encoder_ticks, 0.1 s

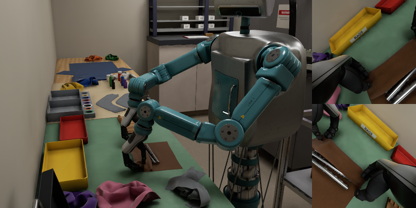R joints 63 28 -70 91 53 -84 59, 482 -104 42, -42 7 -91, 91 2 -42, 40, tips 15 19 124, 21 74 125, 4 75 125. L joints 46 13 -40 83 28 -91 38, 523 101 28, -34 -6 -94, -94 3 34, 16, tips 15 -31 124, 21 -63 125, 4 -63 125. Torso joints 340. Base. Camera 749 1102 589, -27 -91 -31, -96 28 0
2765,2361,1255,3085,2653,1094,2715,40,15,19,124,21,74,125,4,75,125,2576,2193,1589,2987,2361,1014,2479,16,15,-31,124,21,-63,125,4,-63,125,340,0,0,2048

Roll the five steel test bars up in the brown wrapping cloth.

2765,2361,1255,3085,2653,1094,2715,40,15,19,124,21,74,125,4,75,125,2574,2195,1590,2996,2362,1007,2482,26,15,-24,124,21,-69,125,4,-70,125,340,0,0,2048
